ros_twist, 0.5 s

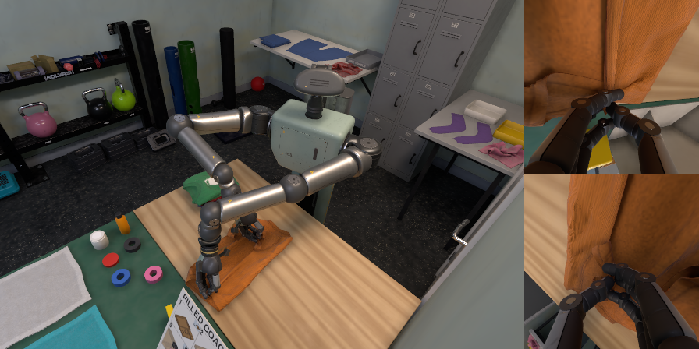R 422 -40 831, -5 47 -88, 16 -87 -47, 0, tips 0 -5 144, 23 -3 144, 0 11 149, -23 -2 144. L 712 -59 834, 42 22 -88, 14 94 30, 0, tips 0 0 142, 23 8 143, 0 -15 151, -23 8 143. Base. Camera 1074 320 1824, -66 -35 -66, -50 87 3

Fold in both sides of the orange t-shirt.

right_twist: {linear: {x: 0.001, y: -0.003, z: -0.001}, angular: {x: 0.00, y: 0.00, z: 0.00}}
right_gripper: {position: 0.000}
right_thumb: {thumb_x: 0.000, thumb_y: 0.000, thumb_z: 0.000}
right_index: {index_x: 0.000, index_y: 0.000, index_z: 0.000}
right_middle: {middle_x: 0.000, middle_y: 0.000, middle_z: 0.000}
right_ring: {ring_x: 0.000, ring_y: 0.000, ring_z: 0.000}
left_twist: {linear: {x: 0.000, y: 0.001, z: -0.002}, angular: {x: 0.00, y: 0.01, z: 0.00}}
left_gripper: {position: 0.000}
left_thumb: {thumb_x: 0.000, thumb_y: 0.000, thumb_z: 0.000}
left_index: {index_x: 0.000, index_y: 0.000, index_z: 0.000}
left_middle: {middle_x: 0.000, middle_y: 0.000, middle_z: 0.000}
left_ring: {ring_x: 0.000, ring_y: 0.000, ring_z: 0.000}
cmd_vel: {linear: {x: 0.000, y: 0.000}, angular: {z: 0.000}}
